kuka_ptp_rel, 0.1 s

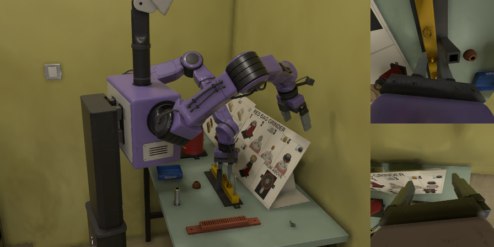R joints 152 39 34 106 96 64 27, 567 -230 333, 44 1 -90, 3 -100 0, 94. L joints 110 -3 51 100 93 57 -46, 383 -47 55, 0 0 -100, -87 49 0, 27. Torso joints 839. Base. Camera -346 -1210 814, 40 84 -36, 91 -42 1

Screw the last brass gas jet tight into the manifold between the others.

R: PTP_REL {A1 -0.02, A2 0.04, A3 -0.05, A4 0.10, A5 -0.07, A6 -0.11, A7 0.11}
L: PTP_REL {A1 0.26, A2 -0.37, A3 -0.35, A4 -0.07, A5 0.59, A6 -0.49, A7 11.27}
